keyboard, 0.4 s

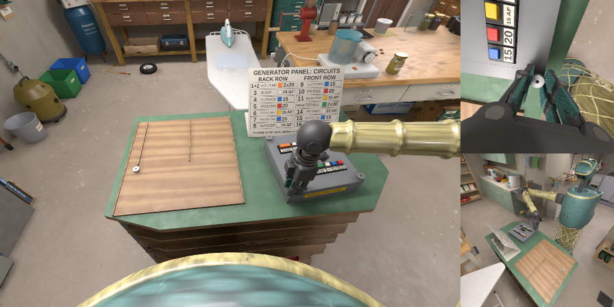R 213 598 386, 0 100 0, 8 0 -100, 22. Base. Head -1 48. Camera 1567, 0 74 67, 100 0 0

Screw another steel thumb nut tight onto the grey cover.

> f1 q43 z10
